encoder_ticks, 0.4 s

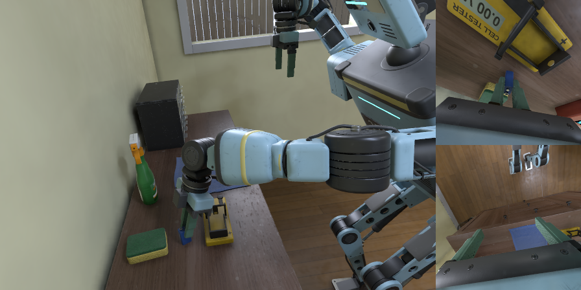R joints 17 131 52 118 -41 93 -125, 353 -249 313, 0 0 -100, 0 100 0, 110. L joints 128 9 -109 50 -93 72 -112, 728 138 38, 31 15 -94, -41 91 1, 16. Torso joints 327. Camera 656 612 528, -5 -88 -48, -99 11 -9
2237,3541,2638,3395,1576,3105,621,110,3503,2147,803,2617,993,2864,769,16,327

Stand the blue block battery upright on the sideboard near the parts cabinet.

2237,3541,2638,3396,1576,3105,621,110,3529,2150,814,2626,1002,2889,766,0,327
